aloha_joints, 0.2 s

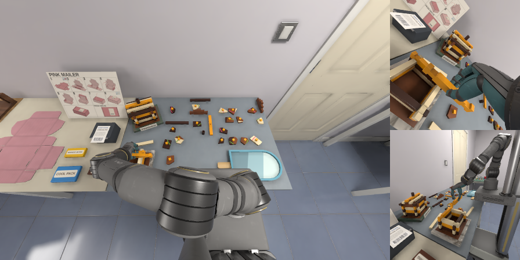R joints -107 34 -32 96 -25 50 95, 230 441 171, 0 0 -100, 100 1 0, 10, tips 12 28 105, 17 50 105, 3 50 106. Torso joints 587. Base. Head 0 58. Camera 8 160 744, 53 0 -85, 0 -100 0
[-1.864, 0.600, -0.563, 1.675, -0.439, 0.869, 1.666, 0.12, 0.012, 0.028, 0.105, 0.017, 0.050, 0.105, 0.003, 0.050, 0.106, 0.587, 0.000, 0.000, 0.000, 0.000, 1.014]

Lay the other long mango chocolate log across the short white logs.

[-1.832, 0.748, -0.467, 1.429, -0.394, 0.984, 1.686, 0.00, 0.012, 0.036, 0.102, 0.017, 0.045, 0.104, 0.003, 0.047, 0.104, 0.587, 0.000, 0.000, 0.000, 0.000, 1.013]
